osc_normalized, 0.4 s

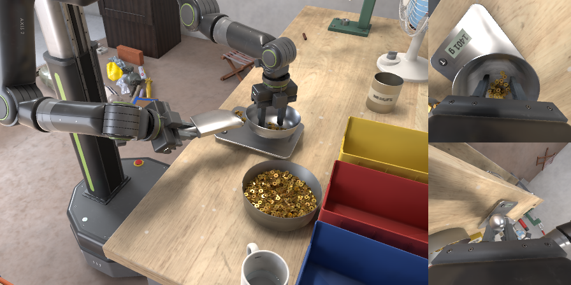R 438 -190 100, 27 78 -57, -66 58 48, 17. L 585 7 42, 1 1 -100, 73 68 1, 45. Camera 796 -787 644, -34 69 -64, 90 44 0

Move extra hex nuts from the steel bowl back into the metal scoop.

[0.006, -0.001, -0.003, 0.000, 0.000, 0.000, 1.00, 0.002, 0.002, -0.005, 0.011, 0.000, -0.008, 0.52]
